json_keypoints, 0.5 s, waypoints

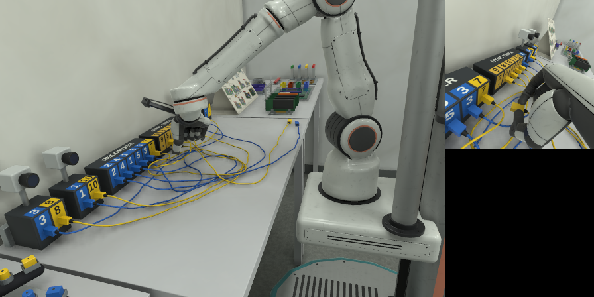R 594 18 58, 37 -11 -92, 18 -97 18, 1, tips 25 50 154, 26 82 157, 9 64 89, -14 61 79, -31 59 72. Base. Camera 86 891 429, 35 -87 -36, -94 -34 -8
{"arm": {"points": [548.9, 30.9, 168.2, 591.7, 28.5, 55.6, 595.6, 8.1, 59.5], "thumb": [24.5, 50.4, 153.9], "index": [25.6, 81.8, 156.6], "middle": [9.0, 63.9, 89.5], "ring": [-14.4, 60.9, 79.4], "little": [-31.0, 59.2, 72.2]}, "base": [0.0, 0.0, 0.000]}

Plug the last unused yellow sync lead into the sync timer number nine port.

{"arm": {"points": [607.7, -20.6, 140.5, 652.3, -36.3, 29.8, 652.1, -55.8, 34.3], "thumb": [25.8, 62.3, 148.9], "index": [27.7, 70.4, 150.9], "middle": [9.0, 63.6, 89.8], "ring": [-14.6, 61.3, 78.9], "little": [-30.2, 58.7, 72.8]}, "base": [0.2, 0.0, 0.000]}
